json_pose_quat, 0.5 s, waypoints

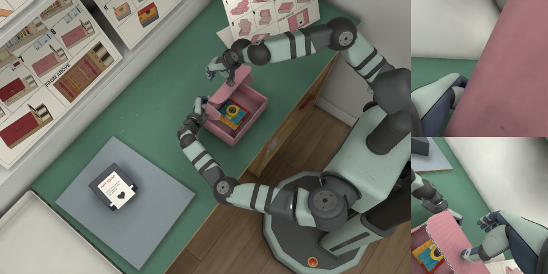R 573 16 1034, -16 -2 -99, 98 11 -16, 60, tips 12 3 105, 18 76 105, 3 75 105, -10 76 102. L 603 10 852, -41 -84 -37, -90 44 -1, 0, tips 12 -37 103, 18 -42 105, 3 -41 105, -10 -43 103. Base. Camera 174 569 2119, 27 -30 -92, -81 -59 -4
{"right": {"position": [0.573, 0.016, 1.034], "rotation": [0.055, -0.663, -0.744, 0.061], "gripper": 0.060, "thumb": [0.012, 0.003, 0.105], "index": [0.018, 0.076, 0.105], "middle": [0.003, 0.075, 0.105], "ring": [-0.010, 0.076, 0.102]}, "left": {"position": [0.603, 0.010, 0.852], "rotation": [0.476, 0.437, -0.702, 0.301], "gripper": 0.000, "thumb": [0.012, -0.037, 0.103], "index": [0.018, -0.042, 0.105], "middle": [0.003, -0.041, 0.105], "ring": [-0.010, -0.043, 0.103]}, "base": [0.000, 0.000, 0.000]}

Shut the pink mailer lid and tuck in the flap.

{"right": {"position": [0.527, 0.018, 1.007], "rotation": [0.017, -0.666, -0.746, 0.015], "thumb": [0.013, 0.003, 0.105], "ring": [-0.010, 0.077, 0.102]}, "left": {"rotation": [0.477, 0.432, -0.705, 0.297], "thumb": [0.012, -0.038, 0.102], "index": [0.018, -0.040, 0.104], "ring": [-0.010, -0.042, 0.103]}}
